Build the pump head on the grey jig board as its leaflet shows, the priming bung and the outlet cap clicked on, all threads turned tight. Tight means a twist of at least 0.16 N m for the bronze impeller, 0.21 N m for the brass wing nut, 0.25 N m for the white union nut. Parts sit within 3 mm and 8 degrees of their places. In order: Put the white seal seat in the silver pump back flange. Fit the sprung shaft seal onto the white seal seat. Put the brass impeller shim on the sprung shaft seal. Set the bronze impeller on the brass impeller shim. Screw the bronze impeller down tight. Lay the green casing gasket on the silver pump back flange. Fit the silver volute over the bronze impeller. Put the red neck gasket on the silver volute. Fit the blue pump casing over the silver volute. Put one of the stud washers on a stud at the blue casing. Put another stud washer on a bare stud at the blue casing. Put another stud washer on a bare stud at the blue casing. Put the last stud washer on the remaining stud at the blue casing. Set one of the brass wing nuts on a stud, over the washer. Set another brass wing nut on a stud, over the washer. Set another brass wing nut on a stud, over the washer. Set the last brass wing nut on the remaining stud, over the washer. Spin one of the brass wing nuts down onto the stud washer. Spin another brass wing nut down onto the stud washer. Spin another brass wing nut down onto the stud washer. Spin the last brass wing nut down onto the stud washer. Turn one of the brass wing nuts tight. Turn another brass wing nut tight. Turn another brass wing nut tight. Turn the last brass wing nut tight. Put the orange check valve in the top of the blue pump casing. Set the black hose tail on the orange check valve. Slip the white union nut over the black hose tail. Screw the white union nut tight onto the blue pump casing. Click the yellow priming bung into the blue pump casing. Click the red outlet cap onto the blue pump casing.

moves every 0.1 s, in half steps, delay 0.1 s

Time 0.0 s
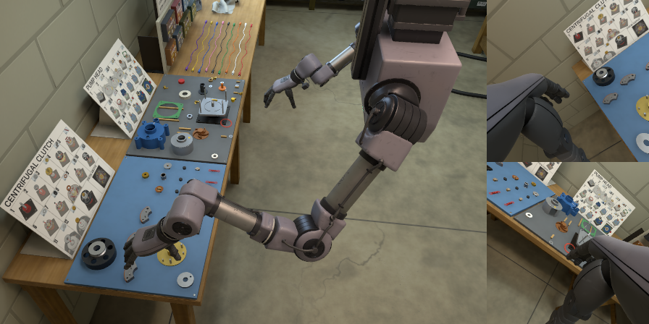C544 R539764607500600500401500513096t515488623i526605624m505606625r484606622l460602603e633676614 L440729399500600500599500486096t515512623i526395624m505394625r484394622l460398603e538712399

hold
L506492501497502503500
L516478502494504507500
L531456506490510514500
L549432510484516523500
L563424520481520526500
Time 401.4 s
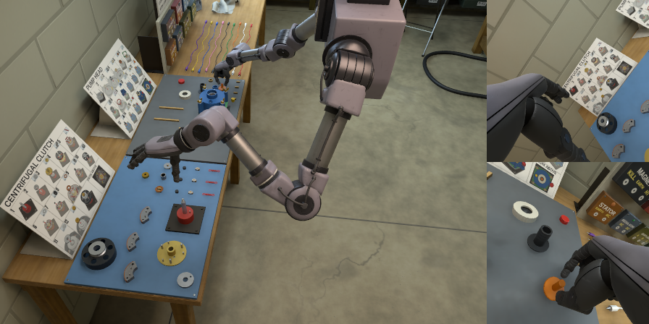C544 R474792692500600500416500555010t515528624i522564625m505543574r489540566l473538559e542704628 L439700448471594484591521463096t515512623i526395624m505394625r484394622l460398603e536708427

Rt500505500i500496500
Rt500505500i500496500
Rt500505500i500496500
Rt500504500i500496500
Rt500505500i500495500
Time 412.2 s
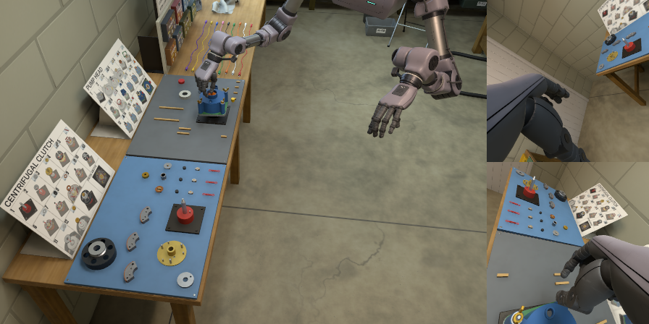C544 R462758620499600498436498423010t514529624i522564625m505544574r489540566l473537559e535719695 L613700498499594467579521558096t515512623i526395624m505394625r484394622l460398603e684708575

B467452559
B469455556
B471459551
B472462547
B475465542
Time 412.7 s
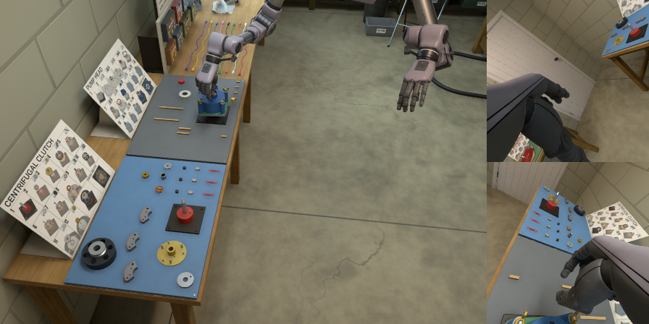C544 R464758616499600498453498412010t514529624i522564625m505544574r489540566l473537559e523719703 L636700526505594467566521572096t515512623i526395624m505394625r484394622l460398603e690708611

B478470537
B481474532
B484479527
B488483522
B491488516
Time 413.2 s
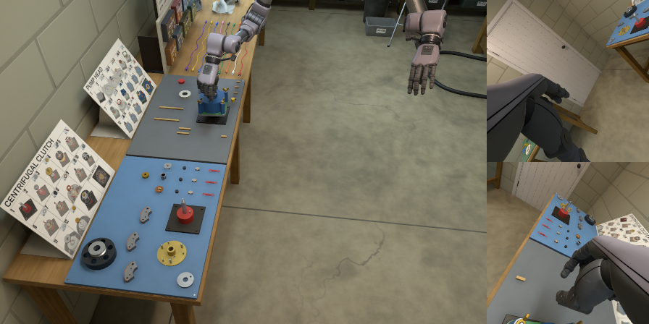C544 R465758614500600498465498406010t514529624i522564625m505544574r489540566l473537559e512719708 L649700549510594469555521581096t515512623i526395624m505394625r484394622l460398603e690708639

B494492510
hold
hold
hold
hold
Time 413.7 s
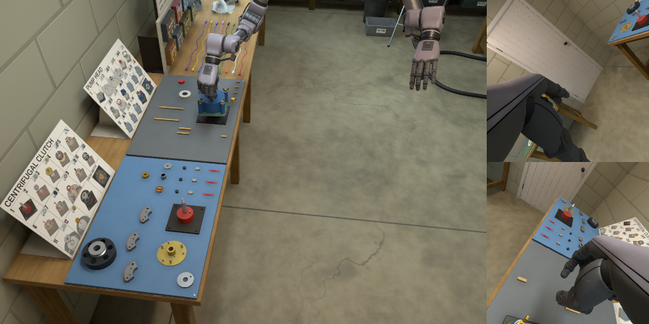C544 R466758613500600498469498405010t514529624i522564625m505544574r489540566l473537559e510719709 L651700554511594469552521582096t515512623i526395624m505394625r484394622l460398603e689708646

hold
R497498512500506500500t500496500i500504500
R493496527500514500500t501493500i501507500
R486500554500526500500
R482508578500538500500t500496500
